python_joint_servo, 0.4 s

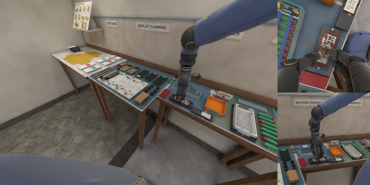R joints 134 4 -128 108 -53 34 -1, 667 53 50, -2 -12 -99, -99 -16 3, 20, tips 0 -22 177, 15 21 178, -15 21 178. Torso joints 446. Camera 127 43 471, 64 41 -65, 53 -85 0
arm.servo_j([2.344, 0.070, -2.235, 1.887, -0.925, 0.599, -0.026])
arm.gripper.move(0.020)
arm.move_thumb(0.000, -0.022, 0.177)
arm.move_index(0.015, 0.021, 0.178)
arm.move_middle(-0.015, 0.021, 0.178)
torso.move(0.446)

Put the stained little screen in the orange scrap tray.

arm.servo_j([2.325, 0.067, -2.237, 1.890, -0.923, 0.579, -0.017])
arm.gripper.move(0.021)
arm.move_thumb(0.000, -0.023, 0.177)
arm.move_middle(-0.015, 0.021, 0.179)
